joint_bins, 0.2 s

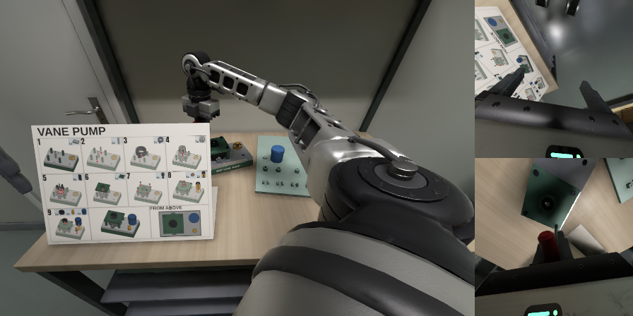R joints 83 58 -66 78 -98 105 101, 499 -400 166, 4 1 -100, -99 -11 -4, 17. L joints 108 18 -76 90 -72 109 -103, 402 39 288, 0 0 -100, 0 100 0, 110. Torso joints 428. Base. Head -52 36. Camera 94 -69 437, 50 -64 -59, -79 -62 0

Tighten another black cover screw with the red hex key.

128 128 128 128 128 128 128 0 128 128 128 128 128 128 128 255 128 128 128 128 128 128
